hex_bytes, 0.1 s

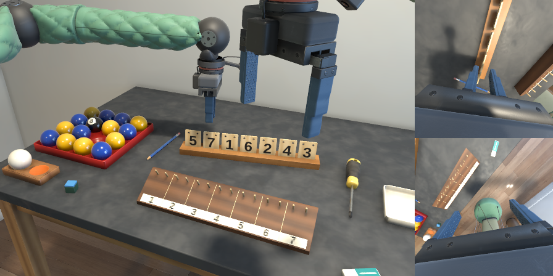R 90 174 400, 0 100 0, 52 0 -85, 110. L 9 381 828, -1 100 -5, -16 -5 -99, 24. Camera 1316, 0 48 88, 100 0 0

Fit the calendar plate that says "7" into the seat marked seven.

8007FF8008008008000008078058667FB80C80CC73
